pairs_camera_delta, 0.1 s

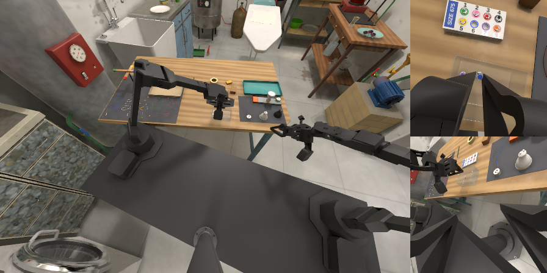R 324 -33 618, -53 -13 84, 85 -4 53, 66. L 89 -182 850, 6 14 99, 99 15 -8, 10. Camera 691, 0 -52 -85

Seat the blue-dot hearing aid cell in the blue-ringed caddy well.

R: rotation rx=+0.0 ry=+0.0 rz=+0.0 | L: position x=+0 y=-12 z=-17 rotation rx=+1.8 ry=+2.8 rz=+2.1 grip=-4
